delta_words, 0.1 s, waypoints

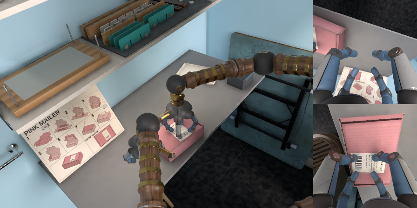R -2 947 838, 1 100 0, 14 0 99, 66, tips 0 -42 179, 43 0 179, 0 43 179, -43 0 179. L -167 884 641, -21 95 23, 28 28 -92, 68, tips 0 43 179, 44 0 179, 0 -44 179, -44 0 179. Base. Camera 1940, -9 67 74, 99 13 0

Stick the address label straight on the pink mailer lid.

R left 12 up 6 away 15 tipaway 0 open 1i501500500m500500500r500500500 L right 0 tipleft 1 open 1t500500500i500500500m500500500r500500500 B500500500
